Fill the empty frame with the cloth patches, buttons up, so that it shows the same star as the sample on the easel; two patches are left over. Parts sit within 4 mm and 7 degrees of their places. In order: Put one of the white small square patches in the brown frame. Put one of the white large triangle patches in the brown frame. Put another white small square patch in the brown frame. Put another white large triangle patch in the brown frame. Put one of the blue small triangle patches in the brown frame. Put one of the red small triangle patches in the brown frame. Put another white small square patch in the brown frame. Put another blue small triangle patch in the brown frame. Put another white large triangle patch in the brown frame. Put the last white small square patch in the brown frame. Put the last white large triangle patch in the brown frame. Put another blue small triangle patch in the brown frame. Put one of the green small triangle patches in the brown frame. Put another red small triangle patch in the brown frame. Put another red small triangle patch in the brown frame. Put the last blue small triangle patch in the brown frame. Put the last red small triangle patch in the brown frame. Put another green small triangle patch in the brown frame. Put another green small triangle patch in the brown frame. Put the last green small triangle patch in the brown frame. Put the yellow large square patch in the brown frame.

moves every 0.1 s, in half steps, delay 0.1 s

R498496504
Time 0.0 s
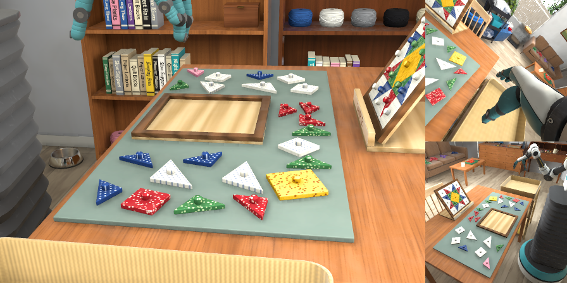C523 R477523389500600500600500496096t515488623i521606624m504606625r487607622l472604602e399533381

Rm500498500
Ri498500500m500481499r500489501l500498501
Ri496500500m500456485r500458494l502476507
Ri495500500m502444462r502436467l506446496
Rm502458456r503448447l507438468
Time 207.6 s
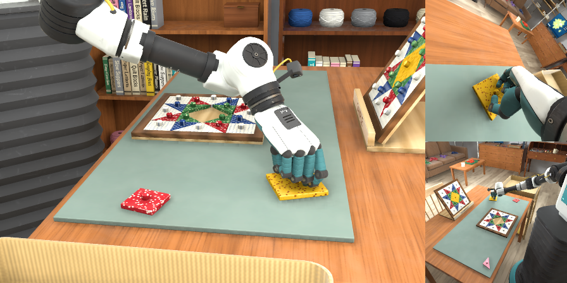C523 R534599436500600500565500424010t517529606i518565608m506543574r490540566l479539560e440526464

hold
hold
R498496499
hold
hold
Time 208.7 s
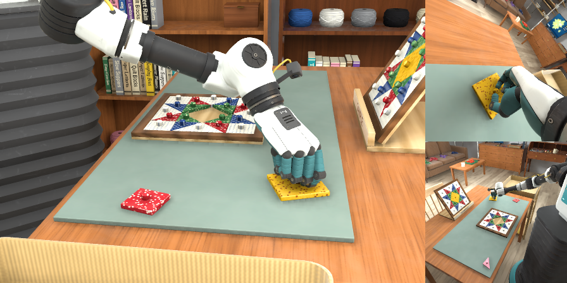C523 R534599436501600500565500424004t517533607i518560608m506543574r490540566l479539560e440526464

Rt500499499i500498499
Rt500503498i500498498m500500498r500500498l500500498
Rm500500497r500500497
R499492502t501504499i501496498m500500497l501500497
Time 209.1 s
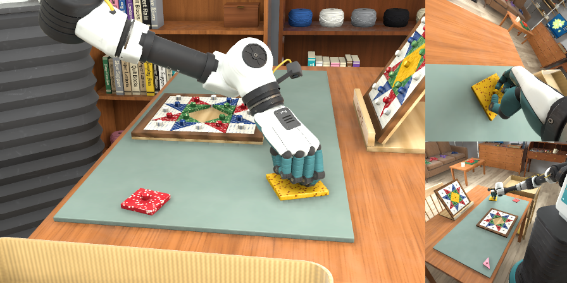C523 R534599436501600500565500424004t517532606i518558607m506543573r490540565l479539559e440526464

R499484502m500500497r500500497
R497472501m500500497r500500497l501501497
R497462501t500503499m500500497
R495458511500498500500m500500497r500500497l500500498
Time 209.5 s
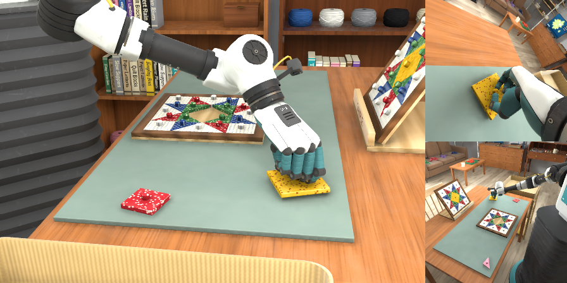C523 R534596436501600500565500424003t518533606i519558608m506543569r490540561l479540556e439522461

R488456528500496500500m500500497l500500498
R477466551499492502500
R466482572499490502500m500501498r499501499l500501498
R456494592502488501500
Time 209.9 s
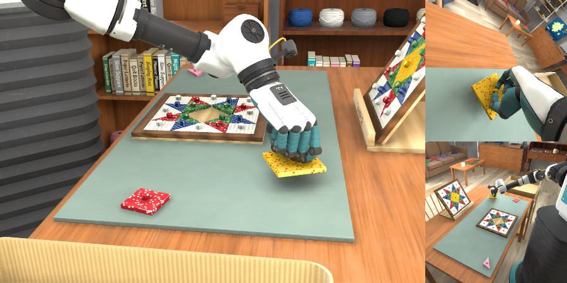C523 R532589441501600500567499426003t518533606i519558608m506543566r491540559l479540554e438513454

R451496605502484501500
R448496613500482500500r500501499
R448496617500482500500
R447496614502484501500
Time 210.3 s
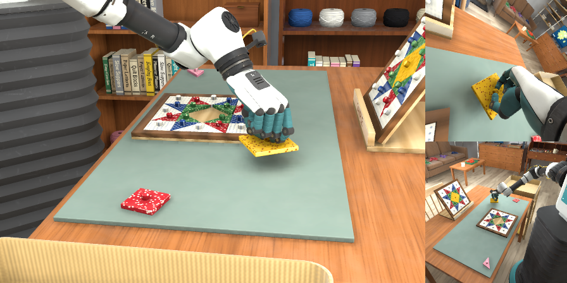C523 R521589464501600499576499435003t518533606i519558608m506544565r490541558l479541552e434507450

R449496615502484501500
R449498615502482501500
R451500616500482500500
R449498615499482502500
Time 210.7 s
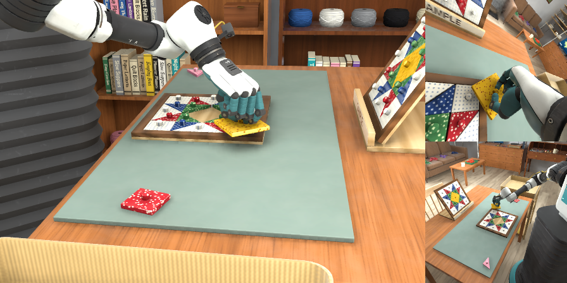C523 R510589488501600500583500444003t518533606i519558608m506544565r490541558l479541552e421528458

R448498617499484502500
R452498613502484501500
R456500601502486501500
R462502584500488500500
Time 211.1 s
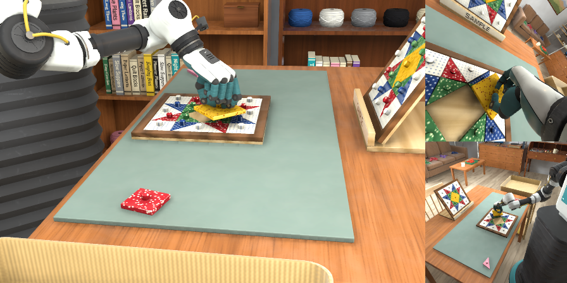C523 R500589511500600500589500454003t518533606i519558608m506544565r490541558l479541552e408551483

R473504563500490500500
R484504541
hold
hold
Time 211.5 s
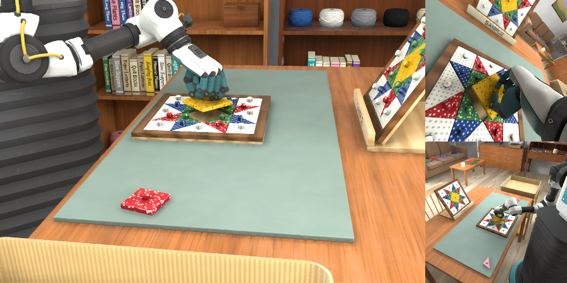C523 R495590522500600500591500459003t518533606i519558608m506544565r490541558l479541552e401556496

hold
hold
hold
R498498504
hold
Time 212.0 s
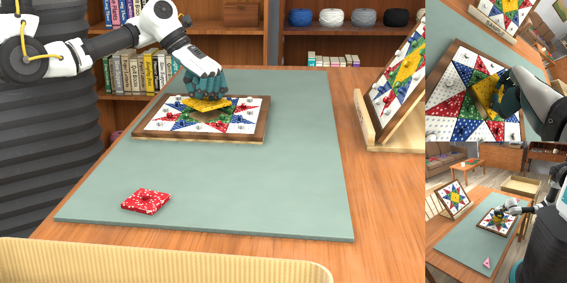C523 R495590522500600500591500459003t518533606i519558608m506544565r490541558l479541552e401556496

R501500503
hold
hold
R499510502
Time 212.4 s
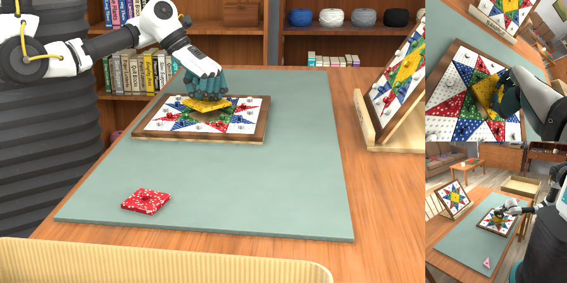C523 R495590522500600500591500459003t518533606i519558608m506544565r490541558l479541552e402556496

R499522502500502500500
R496522503
R499514502
R499510502
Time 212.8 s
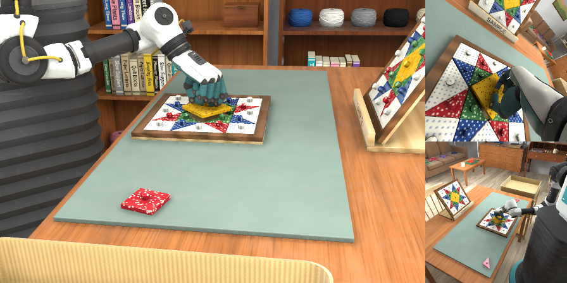C523 R495594522500600500591500458003t518533606i519558608m506544565r490541558l479541552e400557497

R499508502
R499508502
R499508502
R501504503
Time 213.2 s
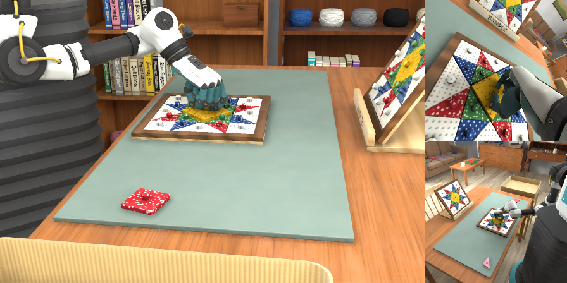C523 R495596522500600500591500458003t518533606i519558608m506544565r490541558l479541552e400557498

R501502503
hold
hold
hold
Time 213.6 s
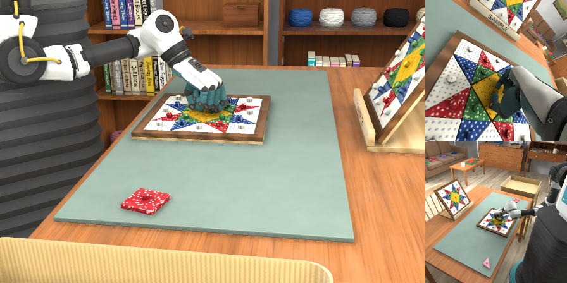C523 R495597522500600500591500458003t518533606i519558608m506544565r490541558l479541552e400557498

R499498502t499501499i500498499
Rt500499500i500499500
Rt500498500i500502500
Rt501495502i500504500
Rt500494501i499507500m500499502r500500502l500500502
Rt500497500i499506500m500499505l501498503
Ri499503500m500499507r500499506l500499505
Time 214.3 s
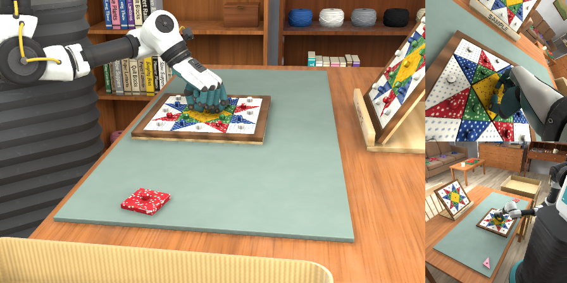C523 R495597522500600500591500458011t518528607i518564608m506544566r490541559l478541553e400557498

Rm500500506
R499492502m500500504r500499504l500500503
R499480502m500500503r500500502
R500468500r500500502l500500502
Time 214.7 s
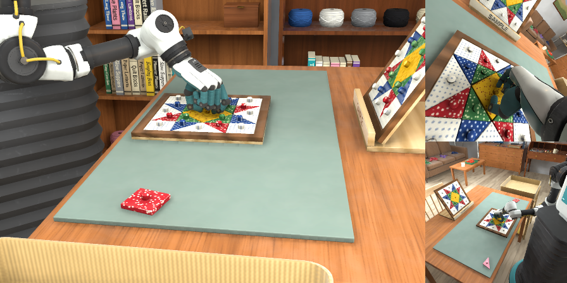C523 R495597522500600500591500458011t518528607i517565608m506543573r490540564l478539558e400557498

R501464503
R501472503
hold
Rl501500500
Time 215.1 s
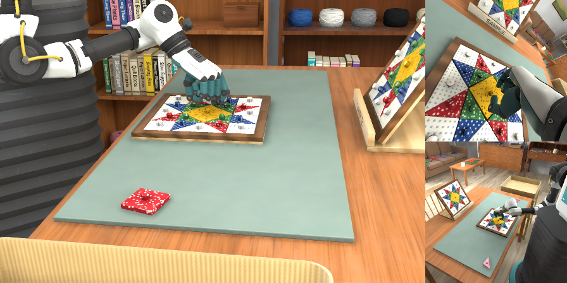C523 R495591522500600500591500458011t518528607i517565608m506543574r490540566l478539559e401556497

hold
hold
R508482515500498500500t499490500i499512499
R520468532500494500500t497484508i497521512
R533466555500490500500t498478516i497531518
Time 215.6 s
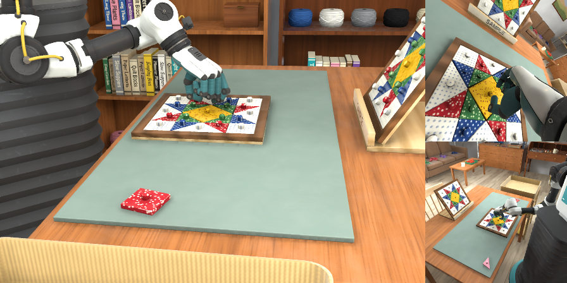C523 R496589524500600501591500459019t517523607i517571608m506543574r490540566l479539559e403557500

R544474569500488500500t497470515i499527514
R553468582500486500500t502475508
R559456592498484499500t500485501i501507498
R560450595498484499500t500494499
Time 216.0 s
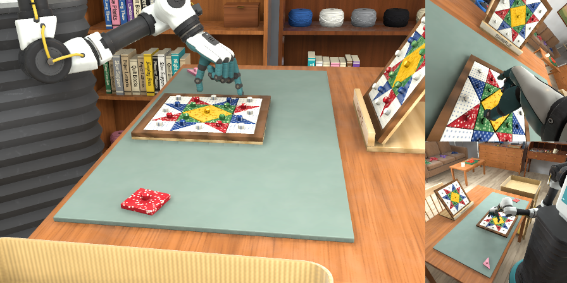C523 R506583538500600500595500467067t516491624i515603625m506543574r490540566l479539559e414560520

R560450595500484500500
R555454586500484500500
R549458576500486500500
R536466558500490500500
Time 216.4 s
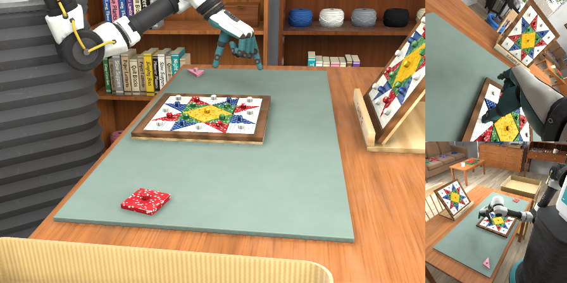C523 R518574557500600500598500479070t515488623i515602625m506543574r490540566l479539559e426556538

R524474541501492498500
R512484521
hold
hold
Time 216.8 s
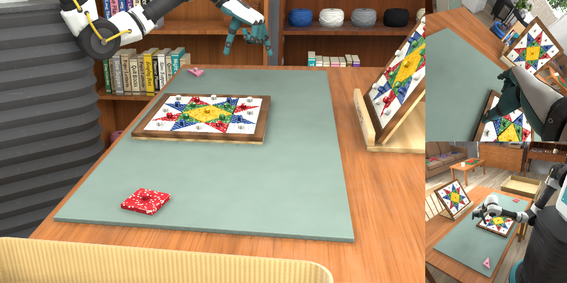C523 R523570564500600499599500483070t515488623i515602625m506543574r490540566l479539559e430554543

hold
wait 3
R496496500
hold
hold
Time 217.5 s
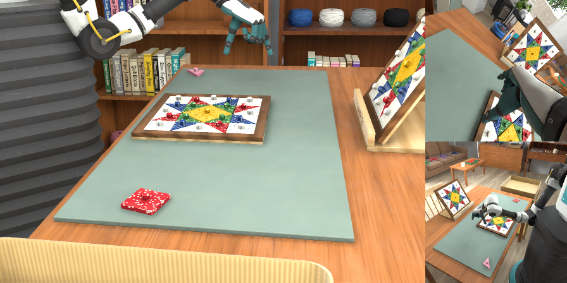C523 R523570564500600500599500483070t515488623i515602625m506543574r490540566l479539559e430554543

hold
hold
hold
hold
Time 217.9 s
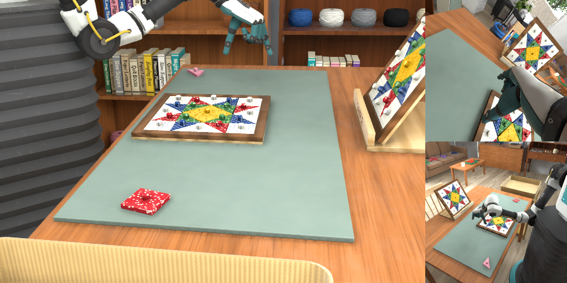C523 R522570564500600500599500483070t515488623i515602625m506543574r490540566l479539559e430554543

hold
hold
hold
hold
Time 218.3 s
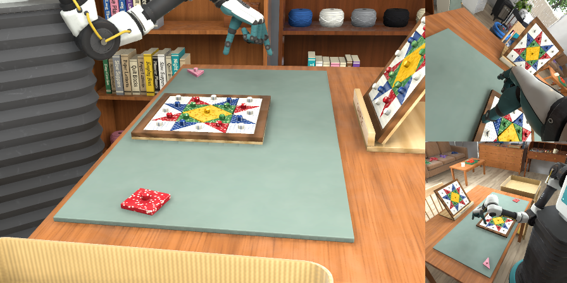C523 R522570564500600500599500483070t515488623i515602625m506543574r490540566l479539559e430554543

done
